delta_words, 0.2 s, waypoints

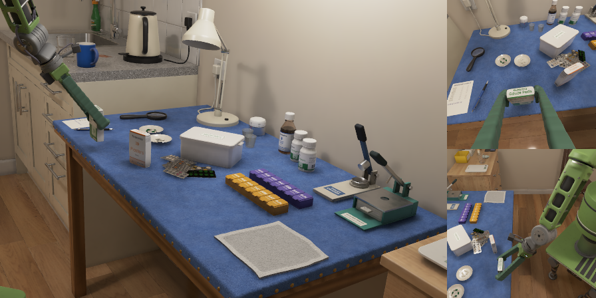R -377 492 1595, 49 81 32, 55 0 -84, 75. Camera 596, 2 34 94, 100 -6 0

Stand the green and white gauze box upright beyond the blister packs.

R away 1 ccw 1 close 5
